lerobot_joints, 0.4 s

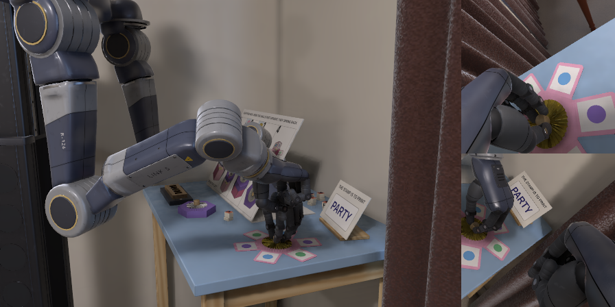R joints 22 7 0 107 47 -89 -58, 450 -195 128, 18 18 -97, 69 68 26, 0, tips 21 44 80, 17 48 125, 6 43 74, -10 40 66, -22 39 60. L joints -11 16 -13 83 27 -69 -40, 455 -27 22, 0 0 -100, -47 88 0, 8, tips 16 -35 124, 22 -59 125, 4 -57 126, -12 -53 122, -28 -55 109. Torso joints 619. Base. Camera 369 -886 369, -1 98 -18, 100 1 -2
{"right_j1.pos": 22.4, "right_j2.pos": 7.5, "right_j3.pos": 0.4, "right_j4.pos": 106.6, "right_j5.pos": 46.8, "right_j6.pos": -88.6, "right_j7.pos": -57.7, "right_grip.pos": 0, "right_thumb_x.pos": 20.7, "right_thumb_y.pos": 44.4, "right_thumb_z.pos": 80.3, "right_index_x.pos": 17.1, "right_index_y.pos": 48.2, "right_index_z.pos": 124.7, "right_middle_x.pos": 6.0, "right_middle_y.pos": 43.3, "right_middle_z.pos": 74.2, "right_ring_x.pos": -10.3, "right_ring_y.pos": 39.9, "right_ring_z.pos": 65.7, "right_little_x.pos": -22.2, "right_little_y.pos": 39.1, "right_little_z.pos": 59.6, "left_j1.pos": -10.8, "left_j2.pos": 16.4, "left_j3.pos": -13.4, "left_j4.pos": 82.6, "left_j5.pos": 26.8, "left_j6.pos": -69.2, "left_j7.pos": -40.1, "left_grip.pos": 8, "left_thumb_x.pos": 16.1, "left_thumb_y.pos": -35.4, "left_thumb_z.pos": 124.0, "left_index_x.pos": 21.5, "left_index_y.pos": -58.7, "left_index_z.pos": 125.1, "left_middle_x.pos": 3.7, "left_middle_y.pos": -57.4, "left_middle_z.pos": 125.7, "left_ring_x.pos": -12.4, "left_ring_y.pos": -52.7, "left_ring_z.pos": 121.7, "left_little_x.pos": -28.0, "left_little_y.pos": -54.7, "left_little_z.pos": 109.3, "t1.pos": 618.5, "forward.pos": 0.0, "left.pos": 0.0, "turn_left.pos": 0.0}

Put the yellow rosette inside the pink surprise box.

{"right_j1.pos": 22.4, "right_j2.pos": 7.5, "right_j3.pos": 0.4, "right_j4.pos": 106.6, "right_j5.pos": 46.8, "right_j6.pos": -88.6, "right_j7.pos": -57.7, "right_grip.pos": 0, "right_thumb_x.pos": 20.6, "right_thumb_y.pos": 44.4, "right_thumb_z.pos": 79.9, "right_index_x.pos": 16.9, "right_index_y.pos": 48.1, "right_index_z.pos": 124.8, "right_middle_x.pos": 6.2, "right_middle_y.pos": 44.0, "right_middle_z.pos": 74.9, "right_ring_x.pos": -10.3, "right_ring_y.pos": 39.9, "right_ring_z.pos": 65.6, "right_little_x.pos": -22.2, "right_little_y.pos": 39.1, "right_little_z.pos": 59.6, "left_j1.pos": -10.8, "left_j2.pos": 16.4, "left_j3.pos": -13.4, "left_j4.pos": 82.6, "left_j5.pos": 26.8, "left_j6.pos": -69.2, "left_j7.pos": -40.1, "left_grip.pos": 13, "left_thumb_x.pos": 16.1, "left_thumb_y.pos": -32.3, "left_thumb_z.pos": 124.4, "left_index_x.pos": 21.3, "left_index_y.pos": -62.0, "left_index_z.pos": 125.2, "left_middle_x.pos": 3.4, "left_middle_y.pos": -60.6, "left_middle_z.pos": 125.9, "left_ring_x.pos": -12.4, "left_ring_y.pos": -55.7, "left_ring_z.pos": 121.7, "left_little_x.pos": -28.0, "left_little_y.pos": -57.7, "left_little_z.pos": 109.3, "t1.pos": 618.6, "forward.pos": 0.1, "left.pos": 0.0, "turn_left.pos": 0.0}
